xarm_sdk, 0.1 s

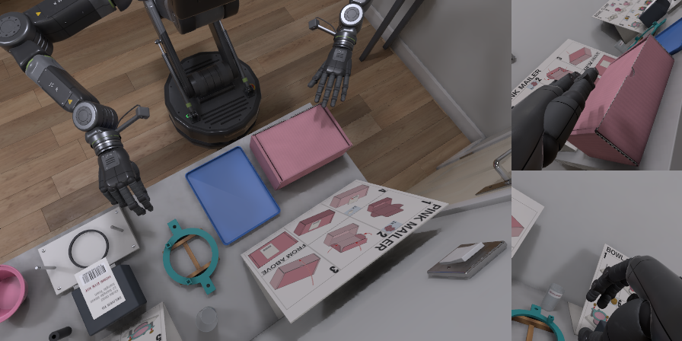R 606 -465 155, 72 4 -69, 69 -14 71, 30, tips 15 24 125, 24 69 125, 6 69 125, -10 41 66, -22 39 60. L 535 123 82, 44 -31 -85, -50 70 -51, 30, tips 56 -104 75, 27 -143 97, 4 -153 102, -18 -145 97, -40 -123 85. Base. Camera 822 -371 851, -22 23 -95, 50 86 9
right.set_servo_cartesian([605.9, -464.6, 155.5, 134.1, -7.4, 85.8])
right.set_gripper_position(264)
right.move_thumb(15.1, 24.3, 124.5)
right.move_index(24.1, 68.9, 125.3)
right.move_middle(6.2, 69.3, 125.1)
right.move_ring(-10.0, 40.6, 66.3)
right.move_little(-21.6, 38.9, 59.7)
left.set_servo_cartesian([535.0, 123.4, 81.9, -148.8, 8.7, -139.0])
left.set_gripper_position(262)
left.move_thumb(55.8, -103.7, 74.8)
left.move_index(27.1, -143.4, 97.1)
left.move_middle(4.5, -153.1, 102.0)
left.move_ring(-18.0, -145.0, 97.4)
left.move_little(-40.3, -122.7, 85.3)
base.move(0.0, 0.0, 0.0)

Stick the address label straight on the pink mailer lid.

right.set_servo_cartesian([612.0, -522.2, 149.7, 129.7, -3.9, 85.3])
right.move_thumb(15.3, 24.1, 124.5)
right.move_middle(6.1, 69.1, 125.0)
right.move_ring(-10.0, 40.9, 65.5)
right.move_little(-21.4, 38.9, 59.8)
left.set_servo_cartesian([555.5, 133.9, 86.9, -153.9, 8.7, -144.4])
left.set_gripper_position(265)
left.move_thumb(56.0, -104.1, 75.0)
left.move_index(27.1, -143.5, 96.9)
left.move_little(-40.8, -123.5, 84.6)
base.move(0.1, -0.2, 0.0)
